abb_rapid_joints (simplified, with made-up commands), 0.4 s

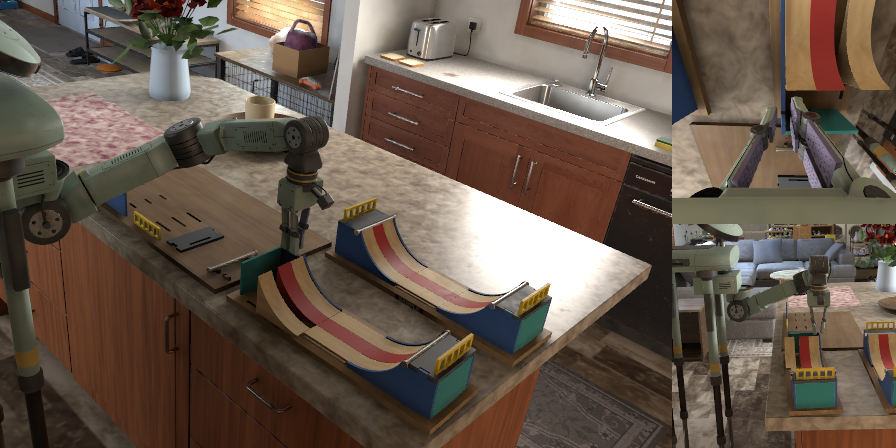R joints 15 113 78 69 71 109 -2, 571 -454 121, -1 1 -100, -100 -4 1, 17. Torso joints 609. Base. Camera -341 -1360 837, 67 58 -46, 69 -71 10
MoveAbsJ [15.0,112.7,78.1,68.8,71.4,109.0,-1.6], v10, fine, tool0;
g_MoveTo 17.0;
Set_torso [609.0];
Set_base [0.0,0.0,0.0];

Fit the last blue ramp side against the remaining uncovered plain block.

MoveAbsJ [3.7,114.0,72.2,82.2,66.6,109.9,-5.6], v200, fine, tool0;
g_MoveTo 20.3;
Set_base [0.0,0.1,0.0];
